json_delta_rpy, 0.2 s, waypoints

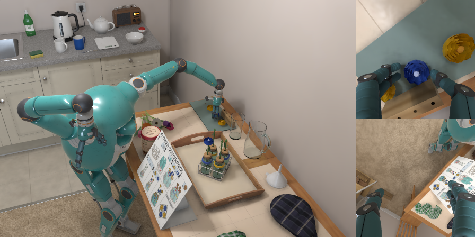R 283 -428 505, 0 0 -100, 0 100 0, 126, tips 0 -75 146, 12 74 147, -12 74 147. L 405 676 40, 0 0 -100, -20 98 0, 60, tips 0 39 145, 12 -38 147, -12 -38 147. Base. Camera 1044 -1218 1454, -35 72 -59, 89 46 2

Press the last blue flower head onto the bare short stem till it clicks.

{"right": {"position": {"x": 0.1, "y": 0.0, "z": -0.1}}, "left": {"position": {"x": -0.2, "y": 0.5, "z": 0.0}, "rotation": {"roll": 0.1, "pitch": 0.0, "yaw": 0.0}, "grip": 0.42, "thumb": {"thumb_x": 0.0, "thumb_y": -5.0, "thumb_z": 0.0}, "index": {"index_x": 0.0, "index_y": 5.0, "index_z": 0.0}, "middle": {"middle_x": 0.0, "middle_y": 5.0, "middle_z": 0.0}}}
